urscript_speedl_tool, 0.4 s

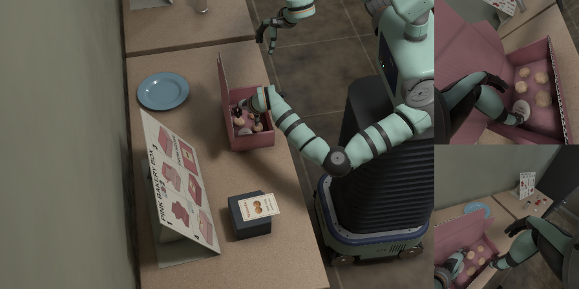R 87 1152 1278, -26 92 -29, -44 15 89, 60, tips 12 3 105, 18 75 105, 3 75 105. L 29 1398 1186, 4 100 0, 76 -3 -64, 61, tips 12 -3 104, 18 -76 106, 3 -76 105. Base. Camera 1496, -4 79 61, 100 6 0

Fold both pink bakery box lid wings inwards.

speedl(in_tool([0.019, 0.034, 0.049, -0.07, 0.37, 0.63]), a=5) # right
rq_move(67) # right
set_thumb([0.000, 0.000, 0.000]) # right
set_index([0.000, 0.000, 0.000]) # right
set_middle([0.000, 0.000, 0.000]) # right
speedl(in_tool([0.007, 0.004, -0.061, 0.04, -0.13, 0.36]), a=5) # left
rq_move(64) # left
set_thumb([0.000, 0.000, 0.000]) # left
set_index([0.000, 0.000, 0.000]) # left
set_middle([0.000, 0.000, 0.000]) # left
set_base([0.000, 0.000, 0.000])
